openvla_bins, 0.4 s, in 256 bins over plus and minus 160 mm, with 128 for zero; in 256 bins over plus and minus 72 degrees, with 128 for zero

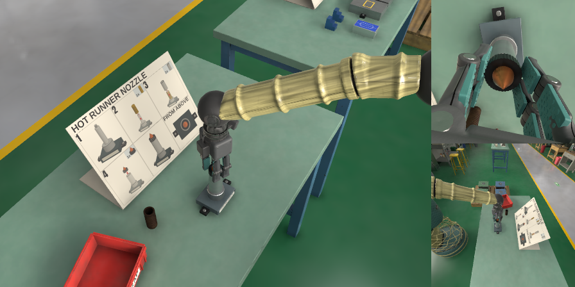R 0 69 1157, 0 66 75, 54 64 -55, 39. Camera 1067, 0 -66 -75

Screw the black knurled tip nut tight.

128 128 128 128 183 192 0
